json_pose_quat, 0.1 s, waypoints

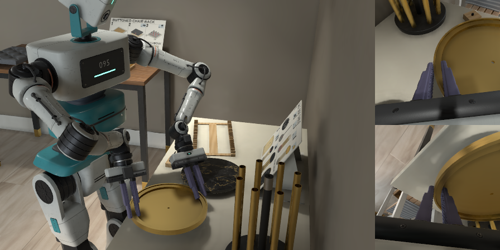R 351 -121 84, 42 -26 -87, 53 85 0, 17. L 476 100 83, 63 -37 -68, -51 -86 0, 17. Base. Camera 1118 -951 930, -50 76 -42, 83 55 0
{"right": {"position": [0.351, -0.121, 0.084], "rotation": [0.249, 0.265, 0.929, -0.070], "gripper": 0.017}, "left": {"position": [0.476, 0.100, 0.083], "rotation": [0.107, 0.884, -0.242, 0.385], "gripper": 0.017}, "base": [0.000, 0.000, 0.000]}

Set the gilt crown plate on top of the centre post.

{"right": {"position": [0.367, -0.116, 0.197], "rotation": [0.150, 0.266, 0.952, -0.017], "gripper": 0.000}, "left": {"position": [0.496, 0.101, 0.208], "rotation": [0.056, 0.916, -0.260, 0.299], "gripper": 0.000}}
